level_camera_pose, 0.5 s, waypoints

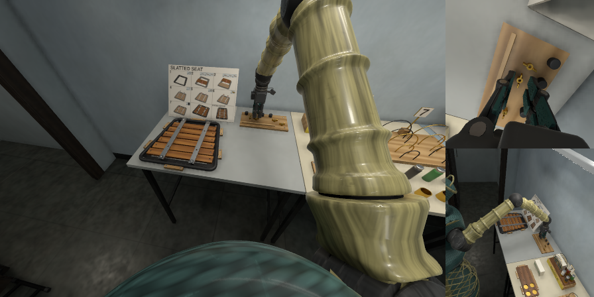R 204 534 831, 1 100 0, 8 0 100, 28. Base. Head -18 45. Camera 593, 0 71 71, 100 0 0
R551634458501600500508500600028 B500500500 E500500

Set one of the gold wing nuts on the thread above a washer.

R551639458 E501500
